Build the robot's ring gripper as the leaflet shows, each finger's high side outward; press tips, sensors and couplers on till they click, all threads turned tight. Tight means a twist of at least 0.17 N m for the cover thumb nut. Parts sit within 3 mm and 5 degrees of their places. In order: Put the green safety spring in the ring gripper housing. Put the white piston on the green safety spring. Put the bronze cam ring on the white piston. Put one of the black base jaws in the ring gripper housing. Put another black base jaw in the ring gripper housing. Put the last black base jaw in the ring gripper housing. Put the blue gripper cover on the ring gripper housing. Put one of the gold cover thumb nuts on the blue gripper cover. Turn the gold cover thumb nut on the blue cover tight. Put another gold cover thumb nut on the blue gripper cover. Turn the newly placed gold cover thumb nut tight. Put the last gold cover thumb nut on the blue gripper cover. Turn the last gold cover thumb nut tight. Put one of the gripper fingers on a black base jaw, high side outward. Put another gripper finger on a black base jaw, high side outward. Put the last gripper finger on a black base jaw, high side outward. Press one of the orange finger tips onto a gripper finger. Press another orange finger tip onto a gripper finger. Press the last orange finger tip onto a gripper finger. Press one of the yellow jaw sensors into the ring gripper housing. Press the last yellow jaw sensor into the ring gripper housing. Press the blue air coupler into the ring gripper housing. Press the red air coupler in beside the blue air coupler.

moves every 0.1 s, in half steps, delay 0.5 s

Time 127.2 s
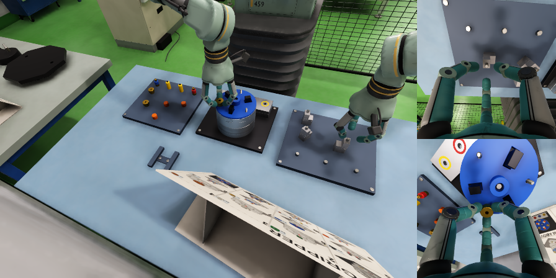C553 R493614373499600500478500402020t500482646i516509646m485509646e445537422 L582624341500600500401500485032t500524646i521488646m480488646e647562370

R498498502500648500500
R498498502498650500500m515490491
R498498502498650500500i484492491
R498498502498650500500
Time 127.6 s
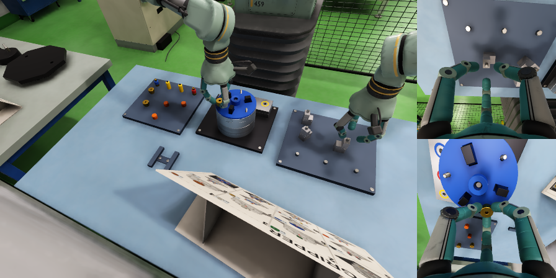C553 R493614374499600500423500436019t500483646i516509646m485509646e443540422 L582624341500600500401500485032t500524646i521488646m480488646e647562370

R498498502500648500500t500512494i485492492m515490492
R498498502500648500500
R498496502500648500500
R498498504500650502500e498530496
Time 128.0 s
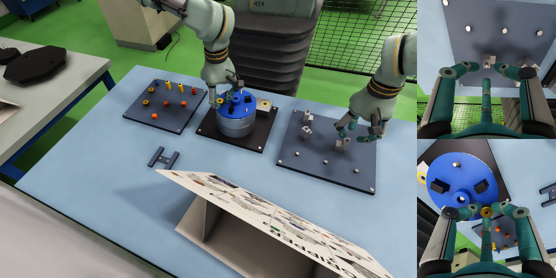C553 R493614374500600500400500510019t500483646i516509646m485509646e442543422 L583624341500600500401500485032t500524646i521488646m480488646e647562370

R498496504500650502500
R498498504498650502500
R498498504498648500500i486492493m515491492
R498496504498648500500
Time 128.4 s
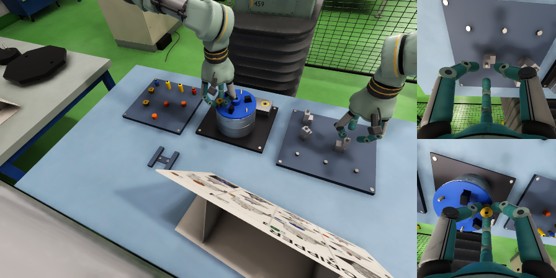C553 R493614373500600500444500583019t500483646i515509646m485509646e442546422 L583624341500600500401500485032t500524646i521488646m480488646e647562370

R498498504500648500500
R498498504500650500500
R498498504500650500500t500511495i487492493m514491492
R498496504500650500500e504544494
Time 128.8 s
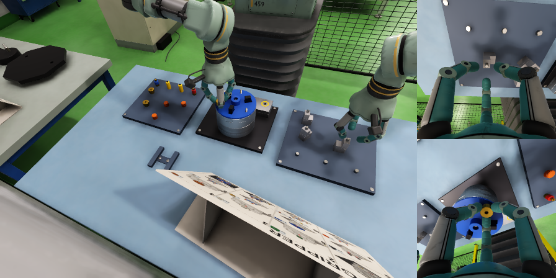C553 R493614373500600500520500598019t500483646i515509646m485509646e441551421 L582624341500600500401500485032t500524646i521488646m480488646e647562370

R498496504500648500500
R500496504500648500500
R500496504500648500500
R500496504500648500500
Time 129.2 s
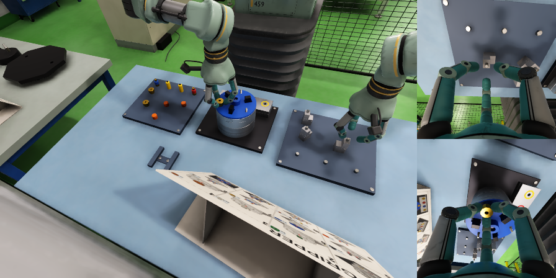C553 R493614373500600500584500555019t500483646i516509646m485509646e440555421 L582624341500600500401500485032t500524646i521488646m480488646e647562370

R500496504500644500500
R500496504500622500500i488493493m513491492
R500496504500592500500
R500496504500556500500t500509496i490495495m510492494
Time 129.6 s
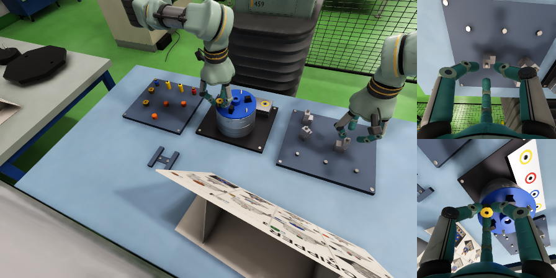C553 R493614373500600500599500489019t500483646i516509646m485509646e441562421 L582624341500600500401500485032t500524646i521488646m480488646e647562370

Rt500507497i491495496m509493495
Rt500508497
hold
Rt500508496
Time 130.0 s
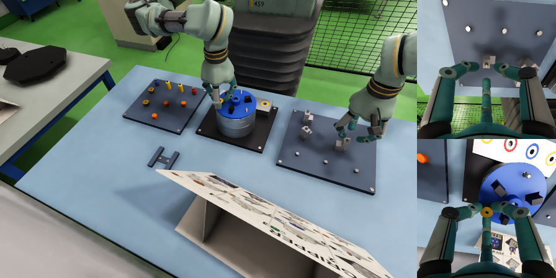C553 R493614373500600500563500422019t500482646i516509646m485509646e441567420 L582624341500600500401500485032t500524646i521488646m480488646e647562370

Rt500509496i490494495m511492494
Rt500507496i492495496m508494495
R500492504t500502499i497498499m503498499
R500490504t500499500i501500500m499500500
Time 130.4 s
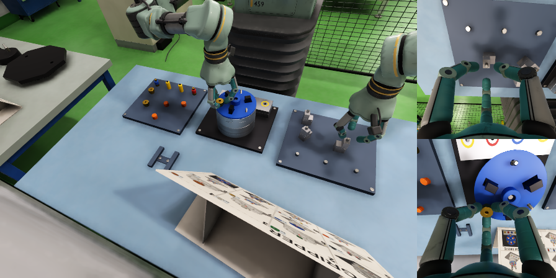C553 R493614373500600500553500415020t500482646i516509646m485509646e442568420 L582624341500600500401500485032t500524646i521488646m480488646e647562370

R498486504t500498500i502501500m498501500
R498486502498498500500t500497500i503502500m498501500
R498490502498484500500t500497500i503502500m498502500
R498494502500464500500
R498498502500428500500t500498500m498501500
R498498502500396500500
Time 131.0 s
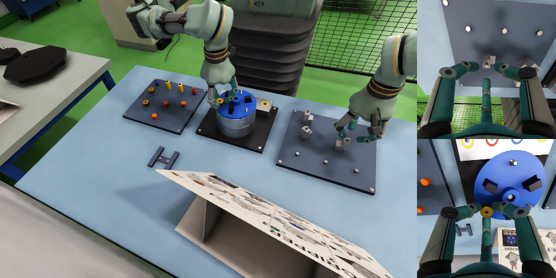C553 R493613374500600500553500415024t500480646i517510646m482510647e442567420 L582624341500600500401500485032t500524646i521488646m480488646e647562370

R500498504500370500500
R500498504500358500500
R500496504500354500500i501500500
R498496504500352500500
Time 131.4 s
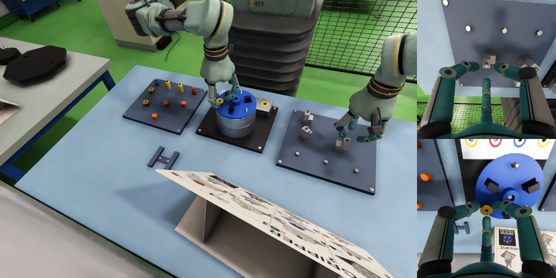C553 R493613373500600500570500429030t500477646i520511647m480512647e441565420 L582624341500600500401500485032t500524646i521488646m480488646e647562370

R498496502500352500500
R498498502500352500500
R498498502500352500500
R500498504500352500500
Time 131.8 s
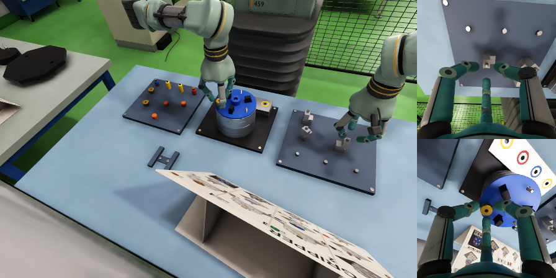C553 R493613373500600500599500485031t500476646i520512647m480512647e441560421 L582624341500600500401500485032t500524646i521488646m480488646e647562370

R500496504500352500500
R500498504500352500500
R498496502500352500500
R498498504500352500500e504480500
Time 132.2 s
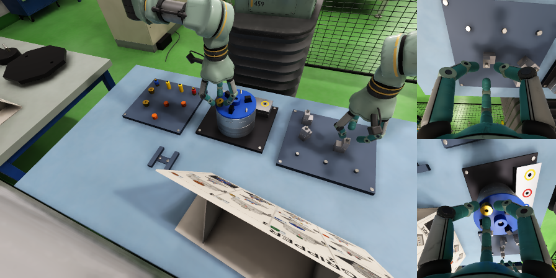C553 R493613373499600500574500567031t500476646i521512647m480512647e441554421 L582624341500600500401500485032t500524646i521488646m480488646e647562370

R498496502500352500500
R500498504502352500500
R500498504502350500500
R500498504500350500500
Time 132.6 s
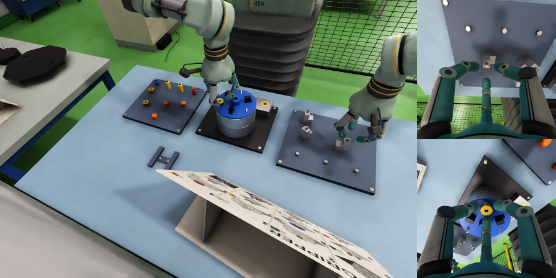C553 R493613373499600500515500599031t500476646i521512647m480512647e441549421 L582624341500600500401500485032t500524646i521488646m480488646e647562370

R498498502500352498500
R498498502500352498500
R498496502502352498500
R498498504500352500500
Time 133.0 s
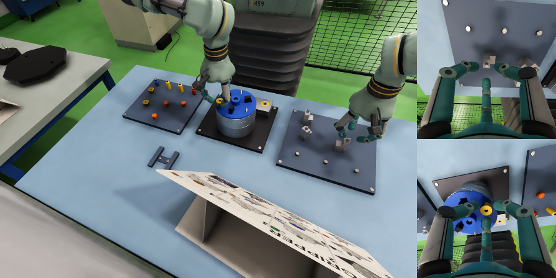C553 R493613373499600500440499580031t500476646i521512647m480512647e442545422 L582624341500600500401500485032t500524646i521488646m480488646e647561370

R498496502500352500500
R500498504500352500500
R500498504500350500500
R500498504500350500500
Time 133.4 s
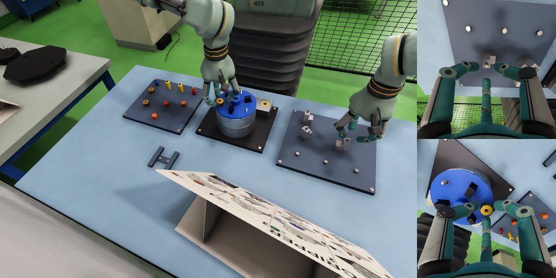C553 R493613373500600500400500504031t500476646i521512647m480512647e443541422 L582624341500600500401500485032t500524646i521488646m480488646e647561370

R498498504500350500500
R498498502500356500500
R498500502502380500500
R500502502500410500500
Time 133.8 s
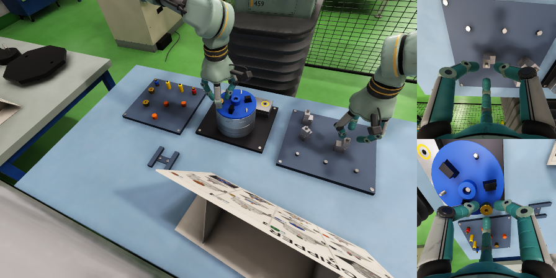C553 R493613373500600500420500440031t500476646i521512647m480512647e444538422 L582624341500600500401500485032t500524646i521488646m480488646e647561370

R500502504500444500500
hold
hold
hold
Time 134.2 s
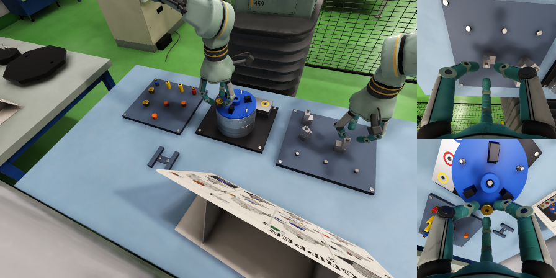C553 R493613373499600500484500401031t500476646i521512647m480512647e444536422 L582624341500600500401500485032t500524646i521488646m480488646e647561370

hold
hold
R498502502t500504500i496498500m504498500
R498504502t500505500m505497500
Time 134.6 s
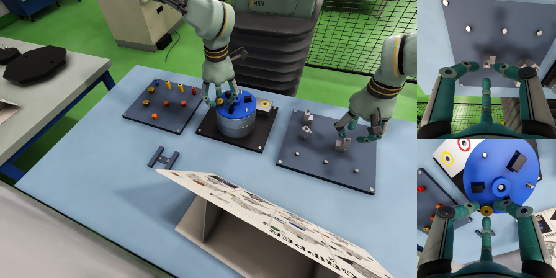C553 R493613374499600500508500400031t500476646i521512647m480512647e445535422 L582624341500600500401500485032t500524646i521488646m480488646e647561370

R498506502i495498500
R500502502500504500500t500503499i496498498m504498498
R500500504500516500500t500510495i486492492m514492492
R500500504500536500500t500518491i478487486m522487486
R500498504500574500500t500518491i477487486m523487485
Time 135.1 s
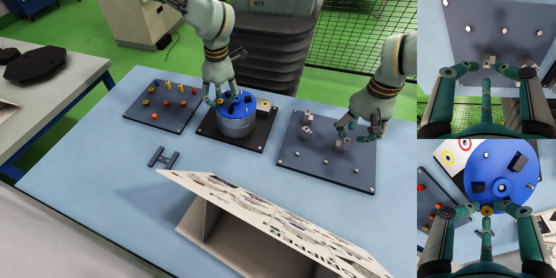C553 R493614373499600500508500400025t500480646i519510647m482510647e445536422 L582624341500600500401500485032t500524646i521488646m480488646e647561370

R500496504500610500500t500519490i476487485m524485484
R500496504500636500500t500518490e494522498
R500496502500650500500i477488485m523485484
R500496502498654500500t500517491i477488486m522486485
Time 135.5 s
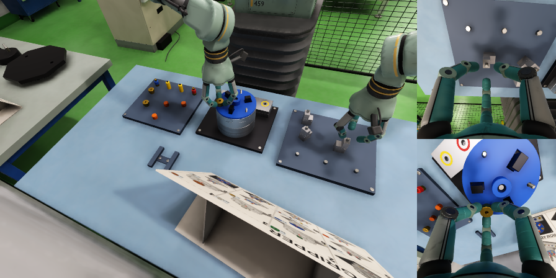C553 R493614373499600500498500400019t500483645i516508645m485509646e445536422 L582624341500600500401500485032t500524646i521488646m480488646e647561370

R498496502498656500500
R498496502498656500500
R498496502498658500500
R498496502500658500500
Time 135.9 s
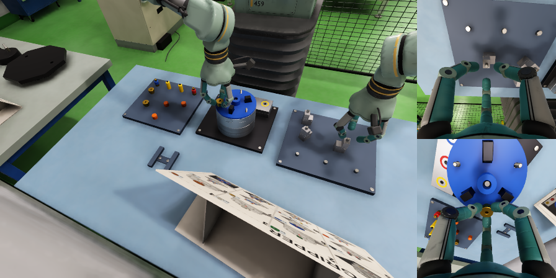C553 R493614373500600501442500418018t500483645i516508645m486509646e444539422 L582624341500600500401500485032t500524646i521488646m480488646e647562370

R498496502500658500500
R498496502500658500500
R498496502498656500500
R498496502498656502500e496534496
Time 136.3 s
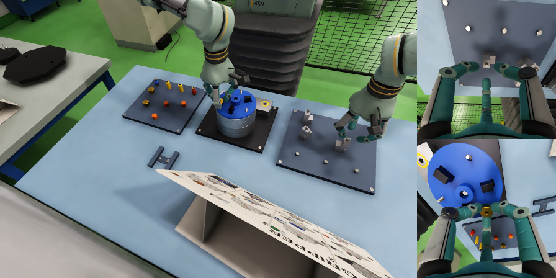C553 R493614373500600500400500498018t500483645i516508645m485509646e443542422 L583624341500600500401500485032t500524646i521488646m480488646e647562370

R498496504498656502500
R498496504500658500500i478489486m522485485
R498496504500652500500
R498496504500628500500
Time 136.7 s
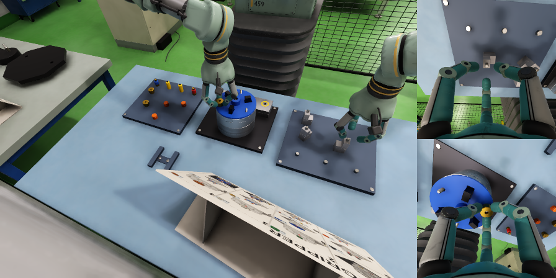C553 R493614373500600500431500572018t500483645i515508645m485509646e442545422 L583624341500600500401500485032t500524646i521488646m480488646e647562370

R498496504500594500500
R498496504500558500500
hold
hold
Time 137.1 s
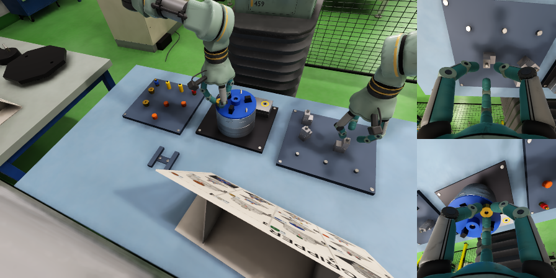C553 R493615373500600500506500600018t500483645i515508645m485508646e441550421 L582624341500600500401500485032t500524646i521488646m480488646e647562370

hold
hold
hold
R498492504t500513494i483492491m517489490
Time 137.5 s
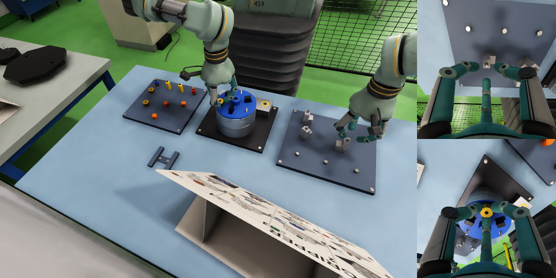C553 R493615373500600500537500593018t500483645i515509645m485508646e441553421 L582624341500600500401500485032t500524646i521488646m480488646e647562370

R498490504t500504498i494497497m506496497
R498486504t500499500i501500500m499500500
R498486504500496500500t500498500i502501500m499501500
R500488504500484500500t500497500i503501500m498501500
R500492504500464500500m499501499
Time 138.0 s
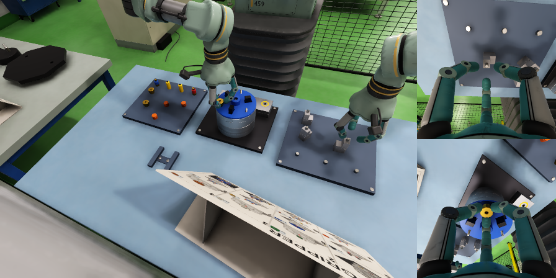C553 R493614373500600500539500592019t500483645i515509645m485508646e441553421 L582624341500600500401500485032t500524646i521488646m480488646e647562370

R500496502500436500500t500499500i501501500
R500498502500416500500t500499500i501501500m498501500
R500500502500414500500t500498500i502501500
R500502502500426500500i502501501m498501501
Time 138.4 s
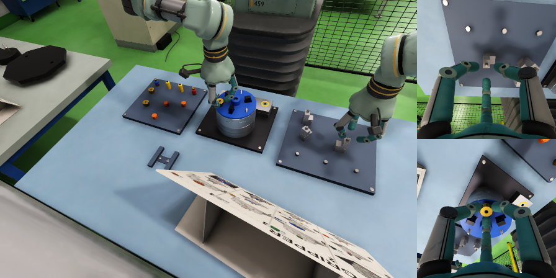C553 R492613374500600500535500594025t500479646i518510646m482510647e441552422 L582623341500600500401500485032t500524646i521488646m480488646e647562370

R498502504500452500500t500498501
hold
hold
hold
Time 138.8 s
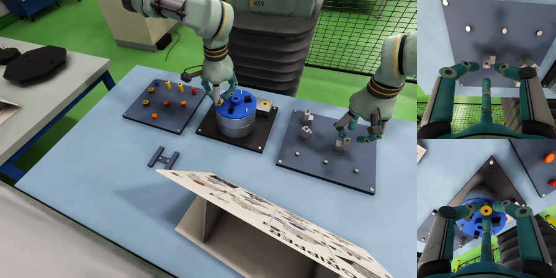C553 R493613373500600500495500600029t500477646i519511646m480511646e441549421 L582624341500600500401500485032t500524646i521488646m480488646e647562370

hold
hold
R500502502t500505500i495498500m505498500
R500504502
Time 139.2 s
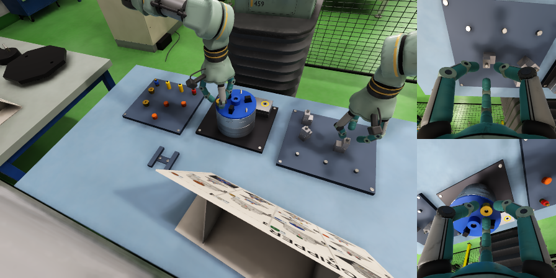C553 R493613373500600500480500598031t500476647i521512647m480511647e441548421 L582624341500600500401500485032t500524646i521488646m480488646e647562370

Rt500506500i495497500m505497500
R500502504498502500500t500503499i497498499m503498499
R498500504498516500500t500511495i486492492m515491492
R498500504500534500500t500519489i476486483m525486483
R498500502500564500500t500521488i474485482m526485482
R498498502500590500500t500521488i474485482m526485482
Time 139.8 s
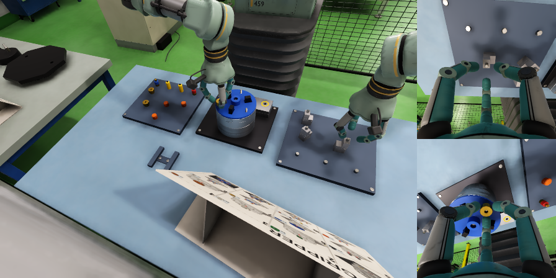C553 R493614373500600500480500598023t500481647i517510647m483510647e441549421 L582624341500600500401500485032t500524646i521488646m480488646e647562370

R498498502500608500500t500522487i472484480m527483480
R498498504498618500500i472483479m528483479
R498496504500622500500t500522487
R498496504500624500500
